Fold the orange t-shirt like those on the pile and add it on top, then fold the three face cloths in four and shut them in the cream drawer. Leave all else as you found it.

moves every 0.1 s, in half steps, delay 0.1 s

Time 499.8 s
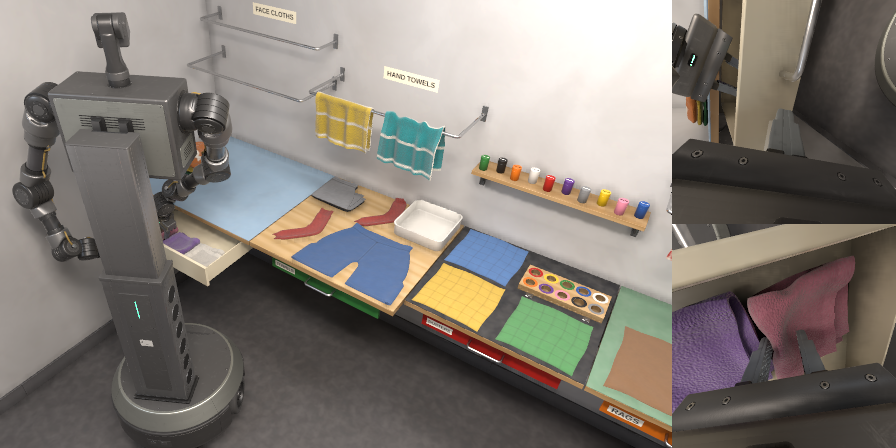C536 R323853704478594527424466555034e395753681 L304850676556550565470586460000e239761645

R502480498
R504476499
R504472501
R498460500
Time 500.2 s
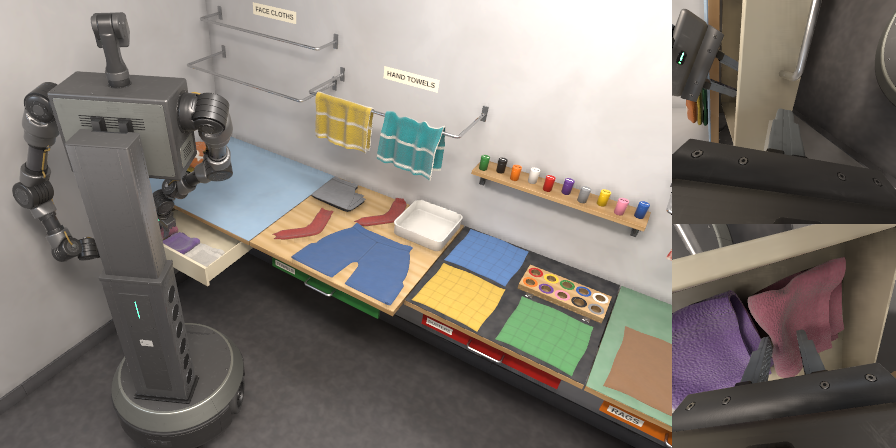C536 R324850704478594527424466555034e397752682 L304850676557550565470586460000e239761645

R494444499e520488521
R495436497e520486521
R494436499
R496460499
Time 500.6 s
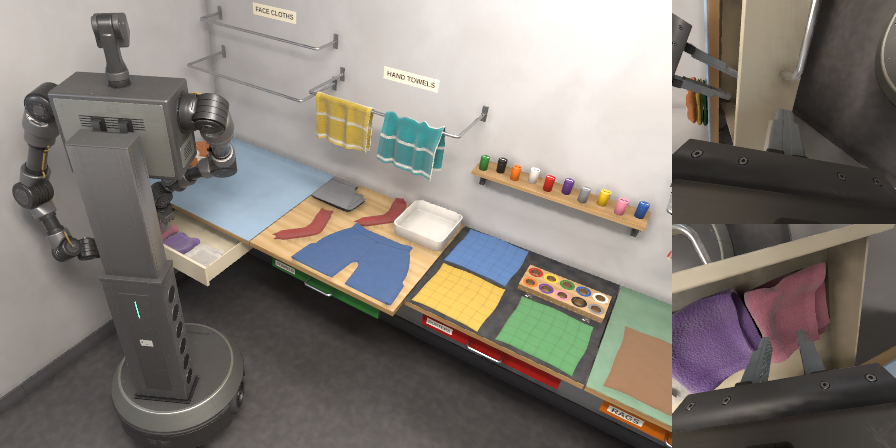C536 R323839704477594527424466555034e401750686 L304850676557550565470586460000e239762645

R500486500
hold
hold
hold
R510478494503500505500 L506500510
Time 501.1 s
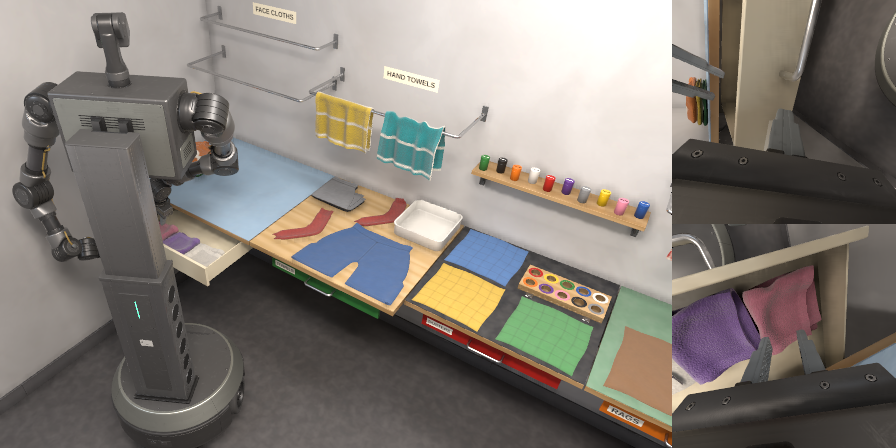C536 R323834703478594527424466555034e402750687 L304850676557550565470586460000e239761645

R521454490506500508500 L514500518
R529442488508500508500 L519500523
R527444488508500508500 L519500523
R527444488508500508500 L517500524
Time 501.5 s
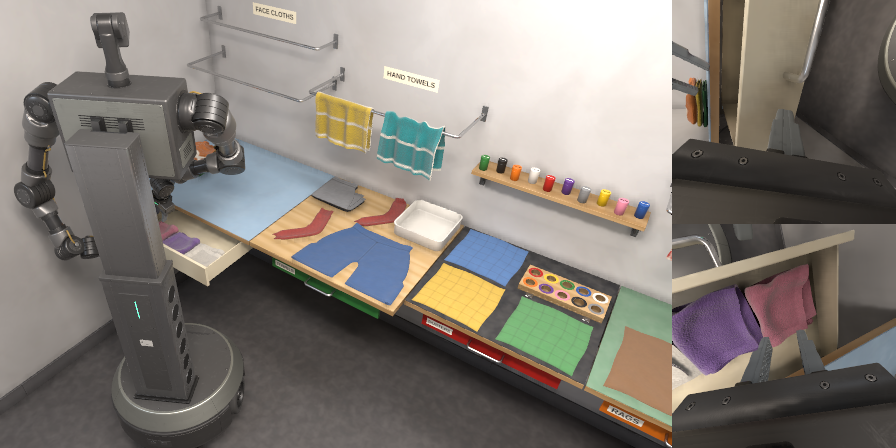C536 R326827702474592530425461554034e410749688 L306850679557550565470586460000e240762647

R525446487506502508540 L517500524502498498500
R531462489505502505540 L523500532
R537482490502500502540 L532500540
R539494492500498500540 L543500555
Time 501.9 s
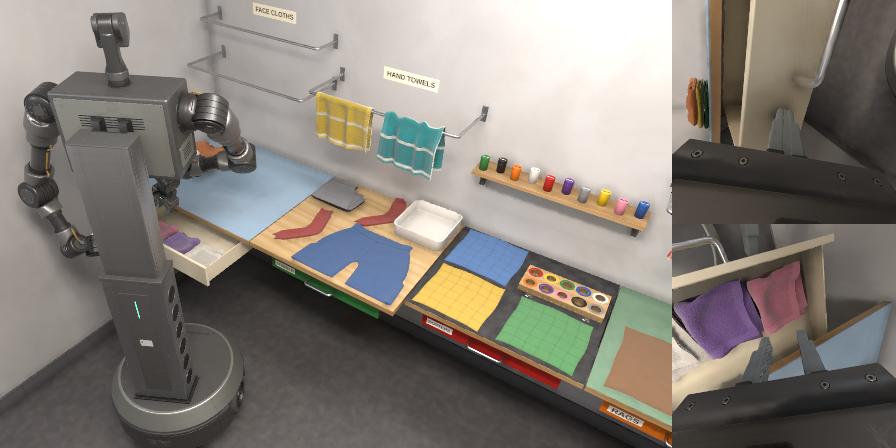C536 R331817699470589535428455552035e420748689 L308850683556550566470587460000e242762649

R540496497500500500531 L547500562502498498500
R540496497 L548500560e536510533
R541496493 L546500560
R539494490e536486502 L546500558502500498500
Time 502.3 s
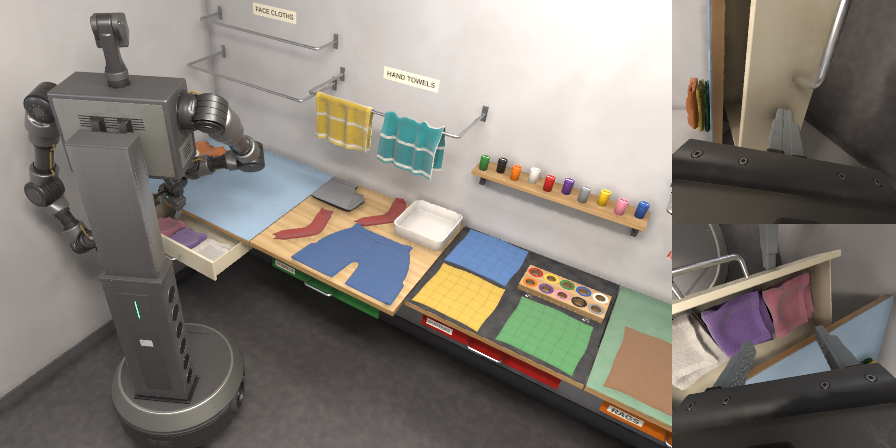C536 R339816698470589535428454552080e428746688 L315850692555549567471587460000e247764653

R541494493 L546502558
R540494495 L548502558504500499500
R541496493 L548502558
R540496495 L547502556502500500500
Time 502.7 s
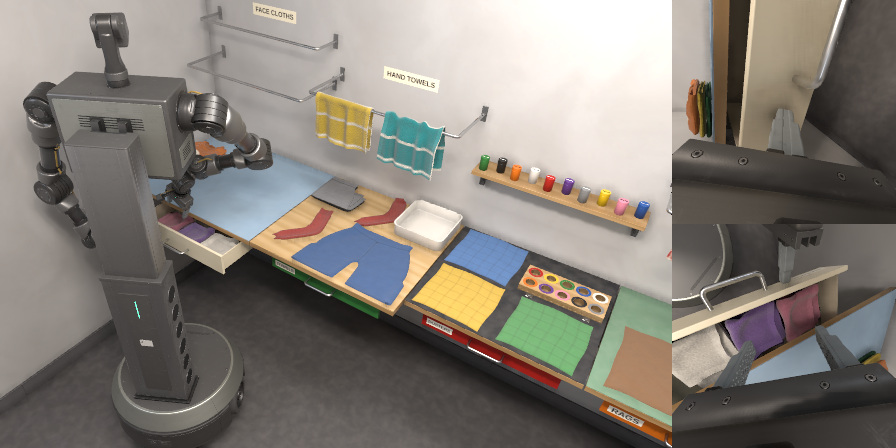C536 R347814696470589535428455552080e436743689 L322850702555547569472588462000e252765658

R540496495 L547502556500498498500
R538494494 L547502556
R541494493 L549502556500500498500
R541496493 L549502556502500500500
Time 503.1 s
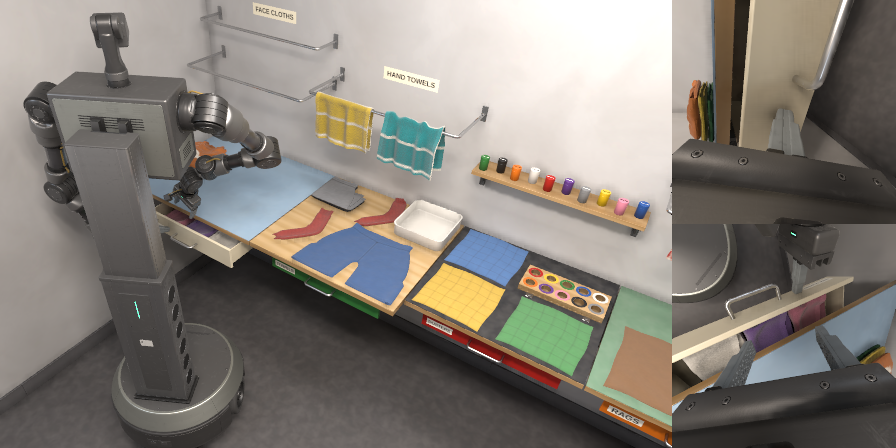C536 R355813695470589535428454552080e443741687 L328851712554546570473589462000e259766662

R540496495 L547504554
R540496495 L549504554
R541494493 L549504554500502498500
R538494494 L548504552500500498500
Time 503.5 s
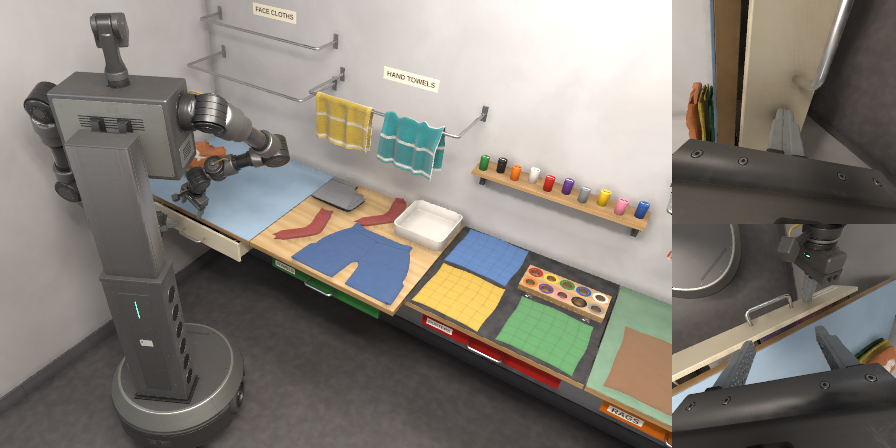C536 R363812693470589535428455552080e451738685 L335851722553545572473589464000e267766666

R538496494e535482491 L546504549
R525498498e522488495 L535504535500502500500
R512500501
hold
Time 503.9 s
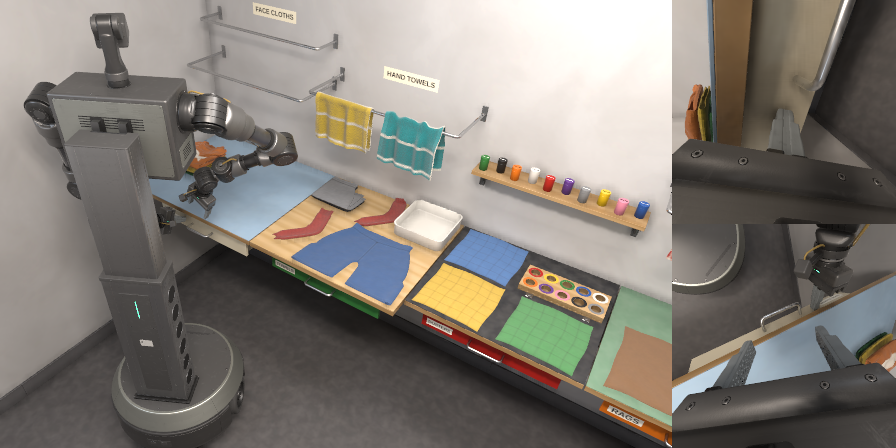C536 R369811692470588535428454552080e458735683 L341851730553544573474590465000e276766668

hold
hold
hold
hold
R503502503
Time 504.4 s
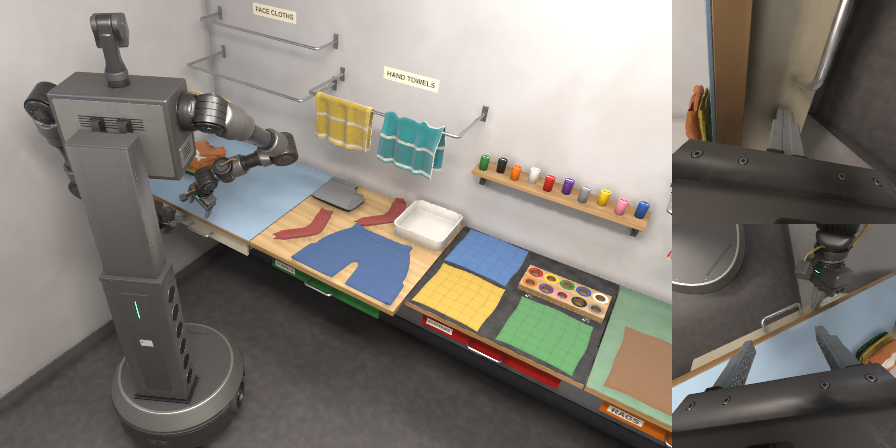C536 R369811692470589535428454552080e458735683 L341851730553543573474590465000e277766668

hold
R503502503
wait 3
L515504507
L518504510
L522504513
L521504515
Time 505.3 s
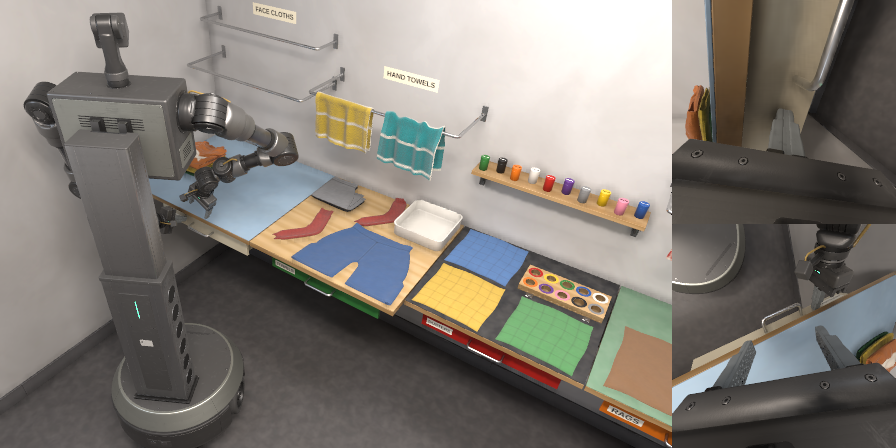C536 R370811692470589535428455552080e458735683 L342851731553543573474590465000e278766668

L523504516
L521504515
L521504515
L520504513
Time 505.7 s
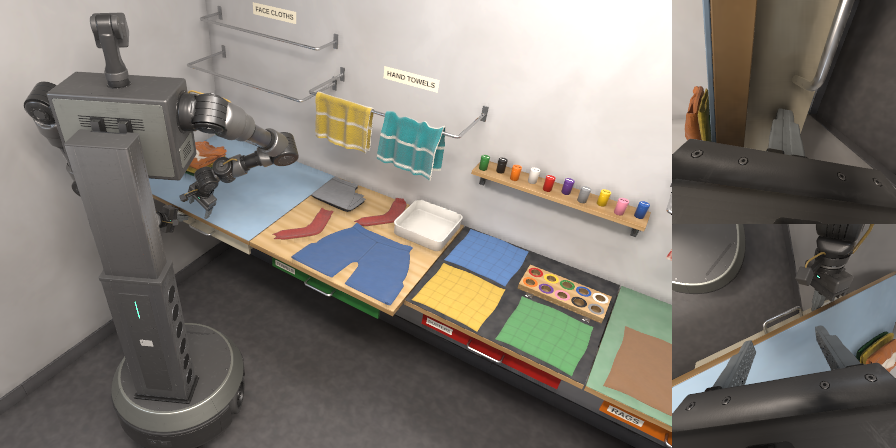C536 R370811692470589535428455552080e458735683 L343851733553543573474590465000e280766669

hold
hold
hold
L504502491
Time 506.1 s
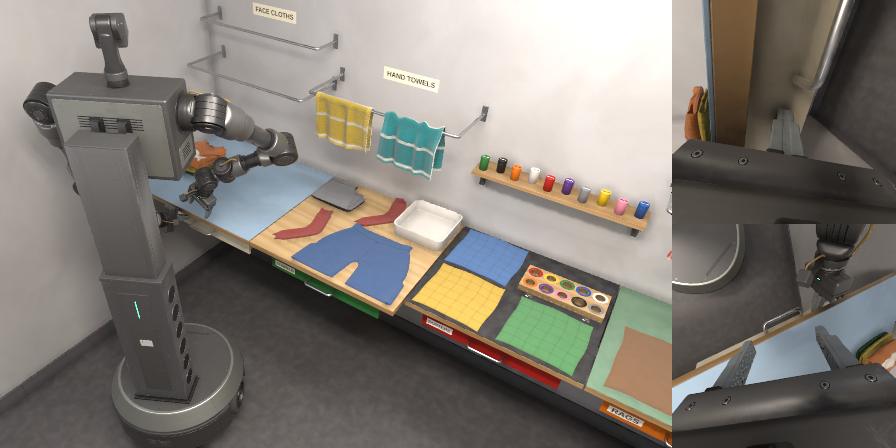C536 R370811691470589535428455552080e458735683 L343851733552543573474590465000e281766669

L490500473
L471500456e448500496
L461496448500500500540
R496498499 L453488438500500500540
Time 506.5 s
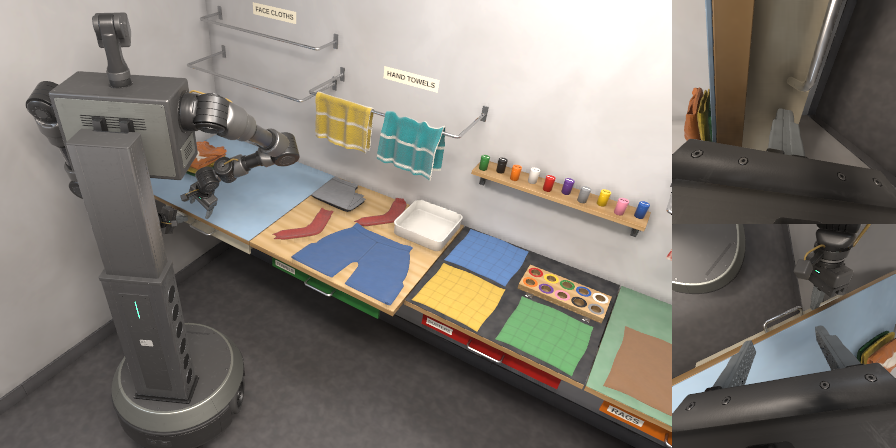C536 R370811692469589535428454552080e458735683 L342851729553544572474590464000e275766668

L448480431500500500540
L444476430500500500540
L447476428500500500540
L445476426500500500535
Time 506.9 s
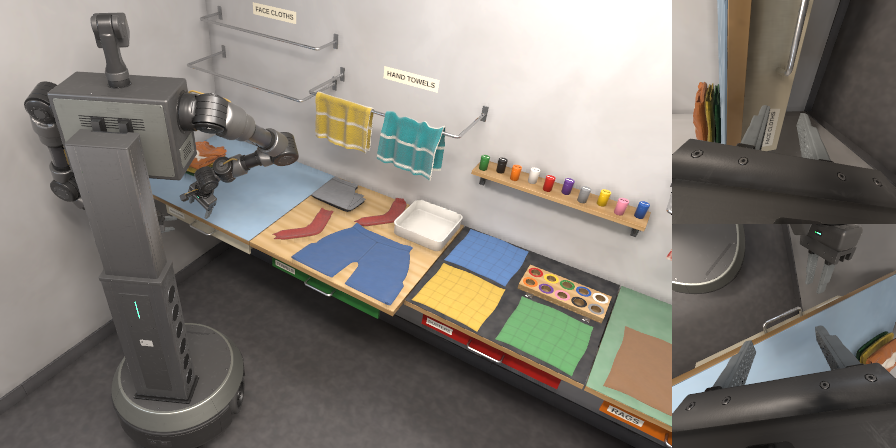C536 R370811692469589535428454552080e458735683 L332847715553544572474590464045e260766664

R500500498 L452476432
L467484456
hold
hold
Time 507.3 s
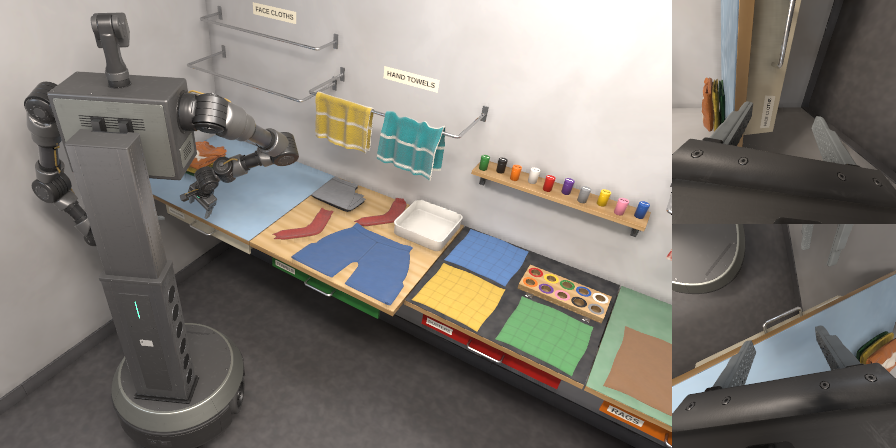C536 R370811692469589535428454552080e458735683 L322843702553545572473589464080e249764659

hold
hold
hold
hold
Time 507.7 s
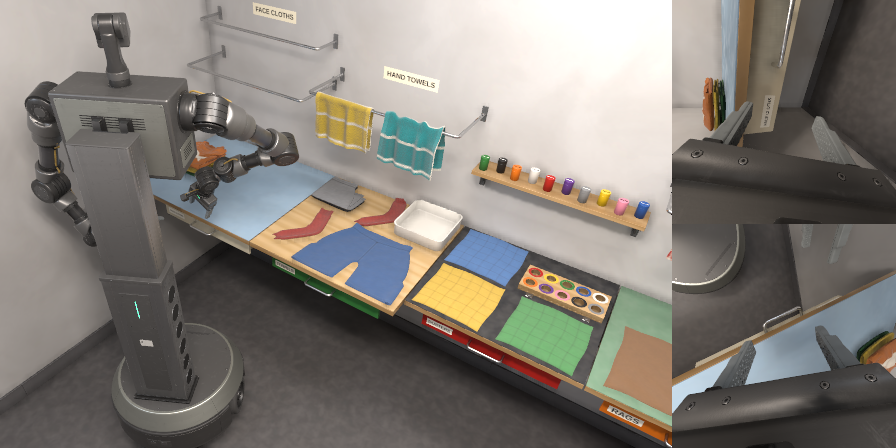C536 R370811692469589535428454552080e458735683 L322843702553545572474590464080e249764658

hold
hold
hold
hold
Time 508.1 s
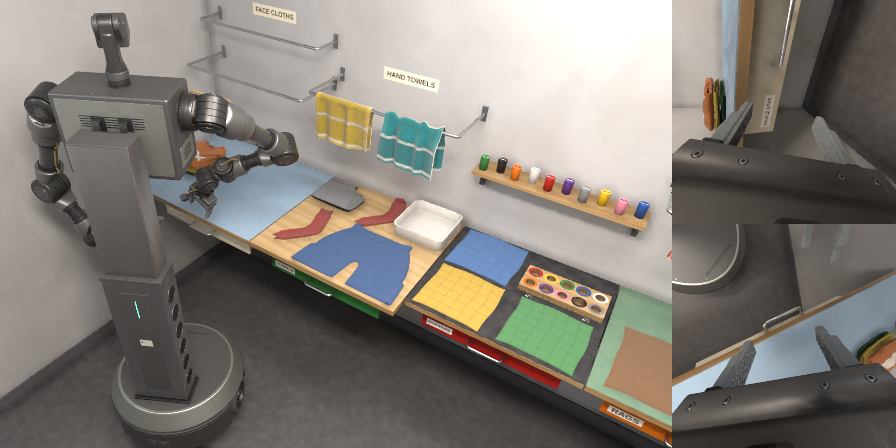C536 R370811692469589535428454552080e458735683 L322843702553544572474590464080e249764658

hold
hold
hold
hold
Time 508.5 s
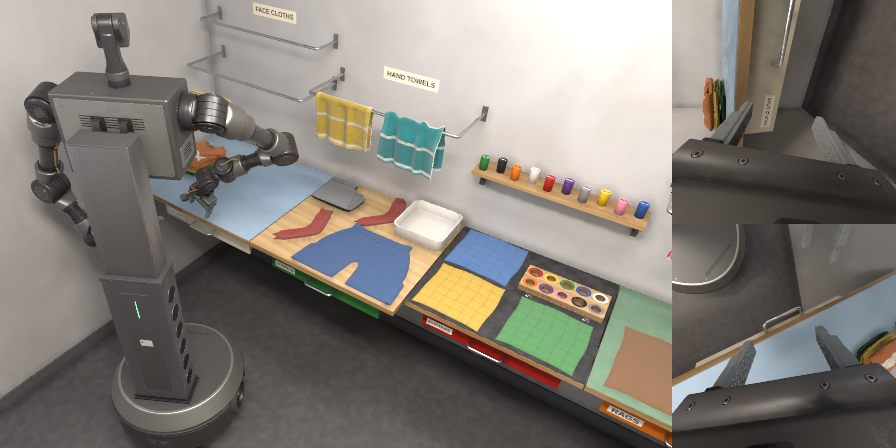C536 R370811692469589535428454552080e458735683 L322843702553544572474590464080e249764658

hold
hold
hold
hold
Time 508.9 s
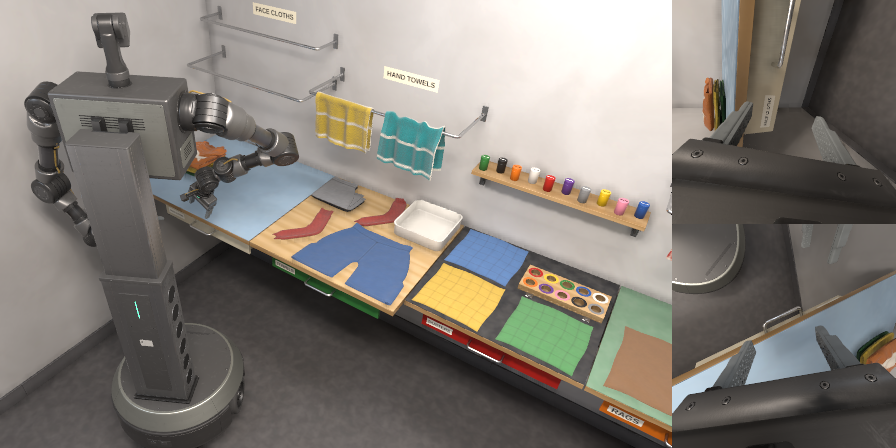C536 R370811692469589535428454552080e458735683 L322843702553544572474590464080e249764658

done
